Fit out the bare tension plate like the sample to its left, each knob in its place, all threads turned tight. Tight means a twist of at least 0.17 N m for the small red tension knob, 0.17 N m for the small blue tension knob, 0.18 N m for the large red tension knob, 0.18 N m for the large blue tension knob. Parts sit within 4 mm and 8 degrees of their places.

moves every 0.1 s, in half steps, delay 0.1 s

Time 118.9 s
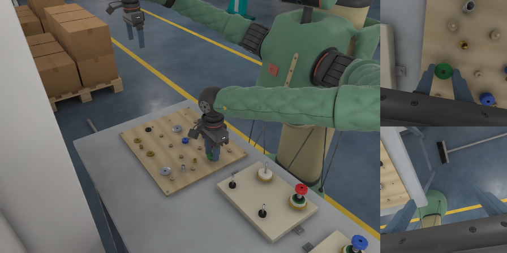C537 R442605543500600500448500585110e472583661 L516661427500600500448500586033e621573362

L564430462500488500500
L593452445500480500500e613512484
L612472433500478500500e632530483
L615480431500478500500e636544486
L607486436499480498500e624554489
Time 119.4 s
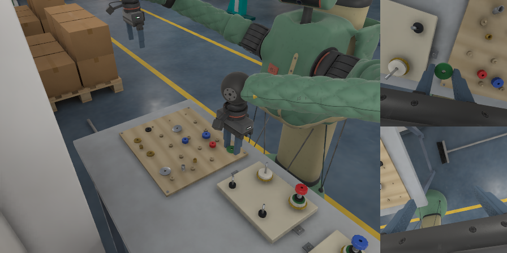C537 R442605543500600500448500585110e472583661 L536648415499600500437499578033e653578359

L595490444499482498500e608552497
L569494459499486498500
L545494473499490498500
L521496489
hold
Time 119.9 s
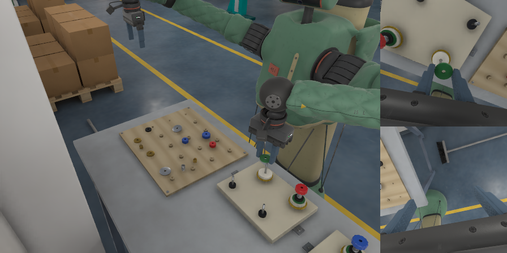C537 R442605543500600500448500586110e472583661 L554646404499600500428500569033e672588359

L501498502
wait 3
L501496502
hold
hold
L501498502
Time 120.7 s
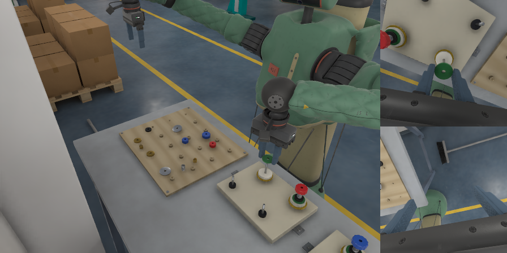C537 R442605543500600500448500586110e472583661 L555646404500600500428500569033e673588359

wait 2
L501506502
L504518503500502500500
L503528501500516500500
L503530501500534500500
L501524502500564500500e491504496
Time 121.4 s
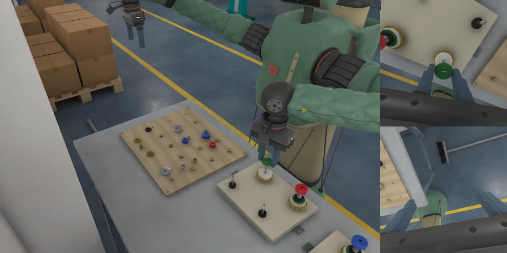C537 R442605543500600500448500586110e472583661 L555650404500600500433500574033e672590358

L501514502500584500500e491504496
L501504502500560500500e494500496
L503500501500524500500
hold
hold
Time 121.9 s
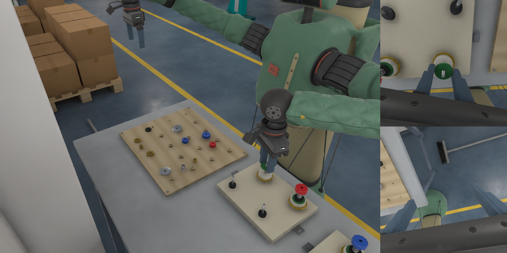C537 R442605543500600500448500586110e472583661 L555653404500600500473500596033e672591358

L501510502
L501524502
L503528501
L502524499
L501512502
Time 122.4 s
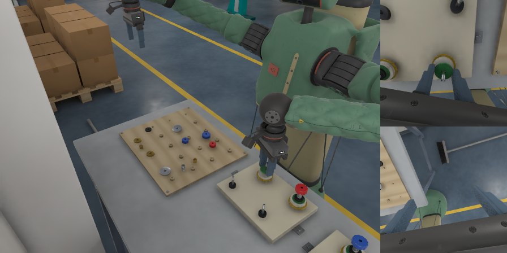C537 R442605543500600500448500586110e472583661 L555658404500600500472500596033e672593357

L501502502
hold
hold
L503498501500500500510
L503498501500500500508
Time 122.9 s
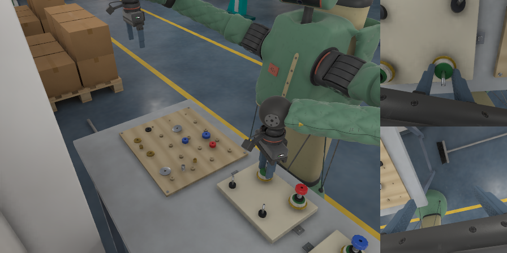C537 R442605543500600500448500586110e472583661 L555659404500600500472500596033e672593357

hold
hold
hold
hold
L500484500
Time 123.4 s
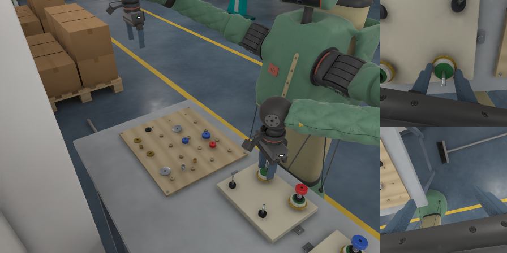C537 R442605543500600500448500586110e472583661 L555659404500600500472500596041e672593357

L500466500
L499444503
L496434506500498500493e487470504
L473444522500496500500e456456502
L446464540500494500500e422440501
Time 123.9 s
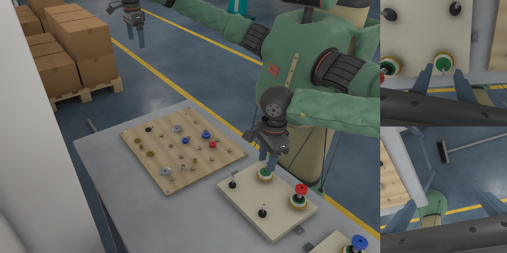C537 R442605543500600500448500586110e472583661 L554648405500600500471500596034e669587358

L419490558500492500500e383434503
L402504569500490500500e359436508
L393512576500490500500e343442513
L393514576501490502500e345452521
L395514577501490502500e347460529
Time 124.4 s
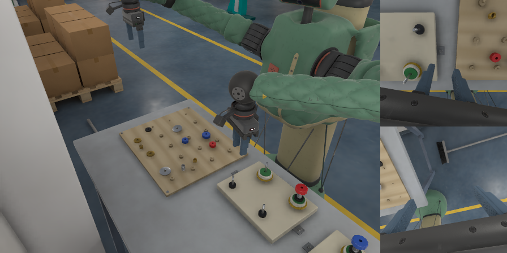C537 R442605543500600500448500585110e472583661 L530648421501600500464500593034e635571361

L397514576501490502500e351470534
L393514576501488502500e349478542
L392514574499488503500e356484547
L395514572499490503500e361490554
L398512573501490502500e367498555
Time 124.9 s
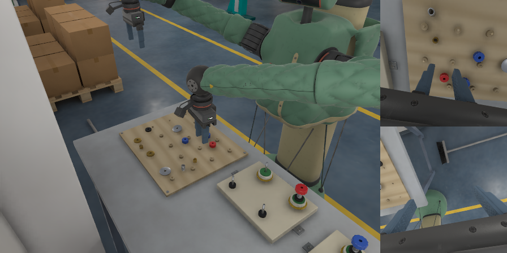C537 R442605543500600500448500585110e472583661 L502652441501600499455501589034e599564373

L394514575501488502500e368506559
L394514575501488502500e372512566
L393514573501490502500e378514570
L395512572501490502500e383518574
L403512566501490502500e394524571
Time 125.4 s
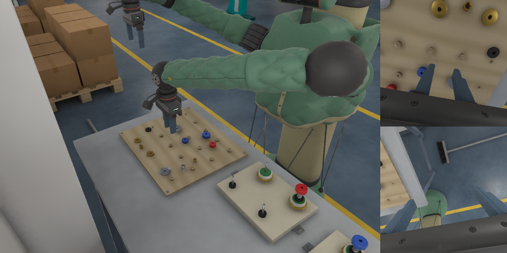C537 R442605543500600500448500586110e472582661 L474657460501600500446500584034e568564390

L414510561499490503500e406526567
L436506543e432522552
L460502527501496502500e453518537
L484500508501498502500e475516517
hold
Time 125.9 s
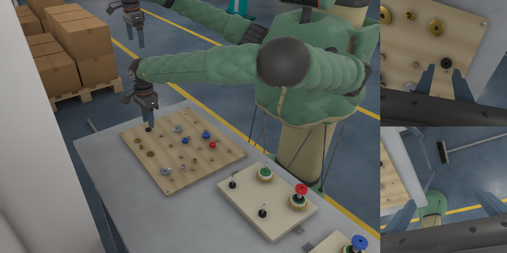C537 R442605543500600500448500585110e472582661 L456659473501600500441500581034e554567401

L502496499
hold
L502500499
L504516498
L504530498
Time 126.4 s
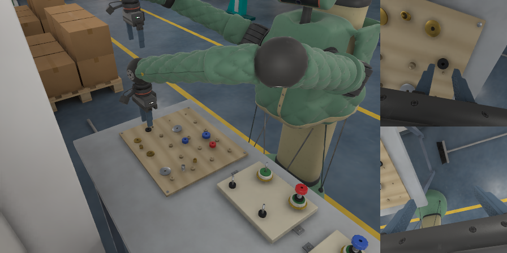C537 R442605543500600500448500586110e472582661 L456659473500600500441500581034e554567401

L502536499
L502530499
L503516501
hold
hold
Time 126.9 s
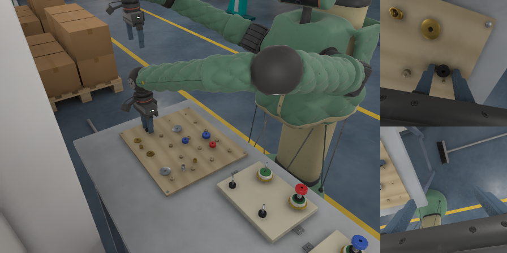C537 R442605543500600500448500586110e472582661 L456667473500600500441500581034e552571400

L502496499500500500486
hold
L502498499
hold
hold
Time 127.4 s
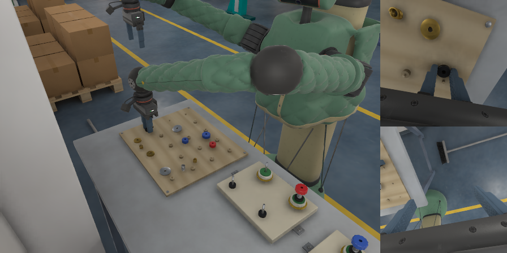C537 R442605543500600500448500586110e472582661 L456667473500600500441500581024e552571400

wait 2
L504482498
L505462497e500490504
L514432493e513474500
L528414484e529468490
L558426460500496500500e555472466
L589452440500494500500e578478446
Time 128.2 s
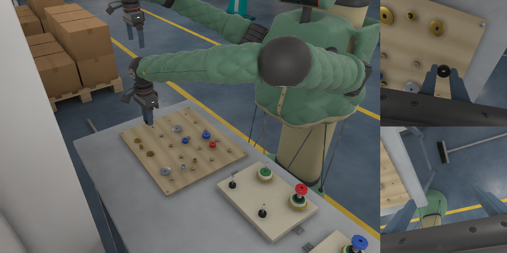C537 R442605543500600500448500585110e472582661 L459653470500600500441500581024e561563397

L607474424502494499500e591488432
L613486421501494497500e598498429
L618492419499494498500e606502429
L619494421499494498500e610508434
L617494421499494498500e615510438
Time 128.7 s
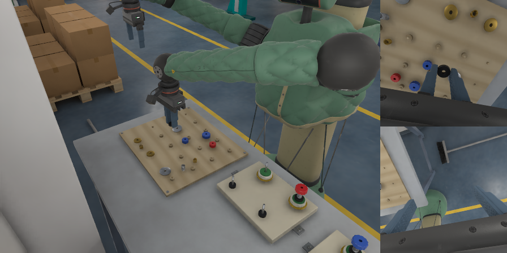C537 R442605543500600500448500586110e472582661 L487648451499600500437500577024e591560378

L618494419500494500500e621518442
L616494420500494500500e623522447
L618494419499494498500e628528452
L618492419499494498500e632534459
L616494420499494498500e634542464
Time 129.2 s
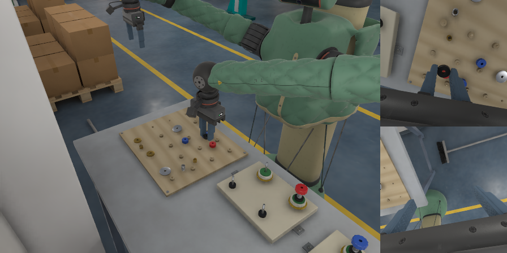C537 R442605543500600500448500586110e472583661 L515647432499600500433499574024e620563367

L618494419499494498500e642552467
L616494420499494498500e640560475
L608494426500494500500e633564485
L598494433e620562494
L575494449499496498500e585556496
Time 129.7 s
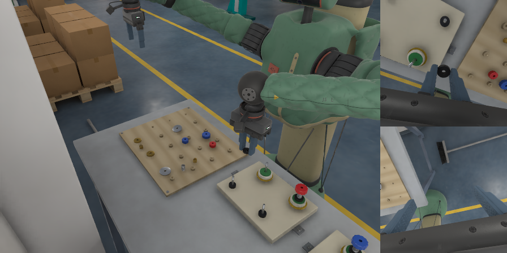C537 R442605543500600500448500586110e472583661 L546646410499600500429499570024e665581359

L548496467e545546496
L521498485
hold
hold
hold
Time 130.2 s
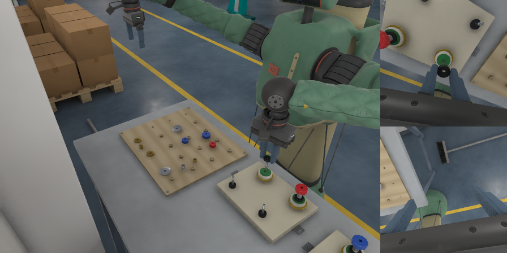C537 R442605543500600500448500586110e472583661 L555645404500600500428500569024e673587359

L503508501
L503518501500502500500
L503528501500516500500
L502530499500534500500
L503524501500564500500e491508496
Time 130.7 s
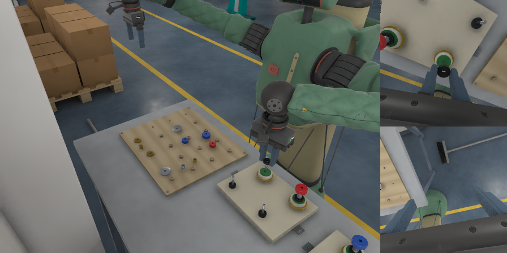C537 R442605543500600500448500585110e472583661 L555650404500600500433500574024e672590358

L501514502500584500500e489504496
L501504502500560500500
hold
L501498502500504500500
hold
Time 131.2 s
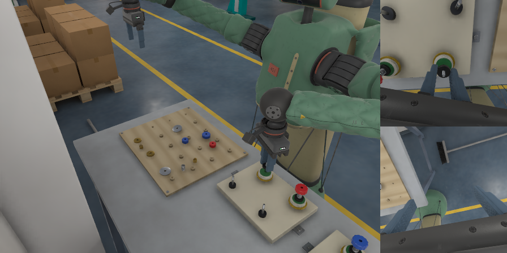C537 R442605543500600500448500586110e472583661 L555653404500600500472500596024e672591358

L503498501
L503508501
L503518501
L500522500
L500518500
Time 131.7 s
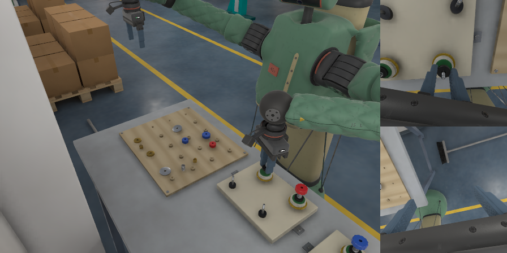C537 R442605543500600500448500586110e472583661 L555657404501600500472500596024e672592358

L503510501
L503502501
hold
hold
L501498502501500502510
L501498502501500502508
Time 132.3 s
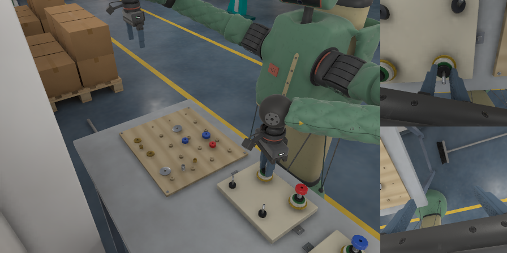C537 R442605543500600500448500586110e472583661 L555658404500600500472500596024e672593357

L501498502500500500500
hold
hold
hold
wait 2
L503482501
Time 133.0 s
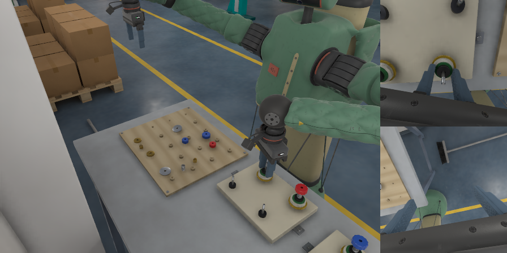C537 R442605543500600500448500586110e472583661 L555658404500600500472500596032e672593357

L503466501
L498448501e493476504
L490440503500500500491e484466504
L462452510500496500500
L430474517500490500500
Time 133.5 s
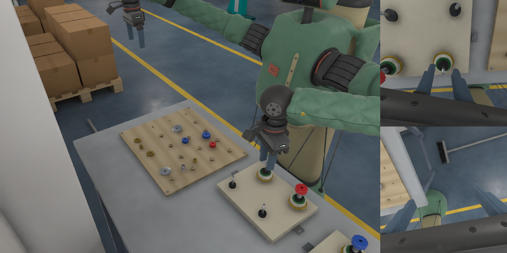C537 R442605543500600500448500586110e472583661 L553648404500600500472500596032e669587358

L399500521500488500500
L383516525500486500500e358446506
L377524526500486500500e353452511
L375524527498484501500e349466515
L377526526499484503500e353480520
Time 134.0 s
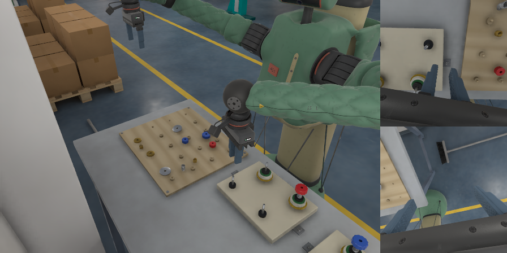C537 R442605543500600500448500585110e472583661 L525650410501600500461500592023e636574360

L378528525499486503500e359486526
L388526522501486502500e373494528
L398522520501488502500e385500528
L428514513499492503500
L457508508499494503500
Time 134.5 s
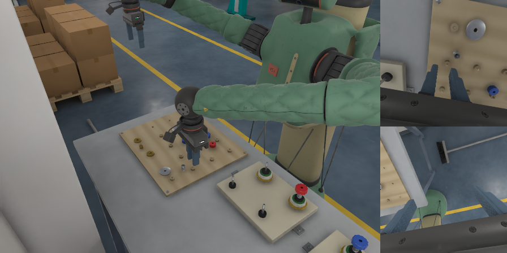C537 R442605543500600500448500585110e472583661 L495657416501600500450500586023e607571367

L483502502
hold
hold
hold
hold
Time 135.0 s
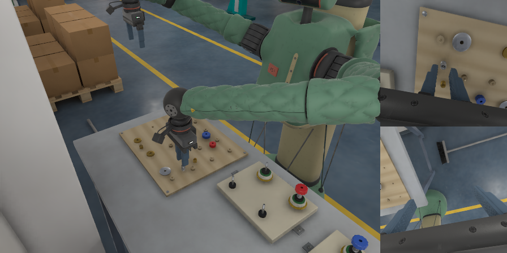C537 R442605543500600500448500586110e472583661 L491658417500600500448500585023e604572367

hold
hold
L504498498
hold
L504498498
hold
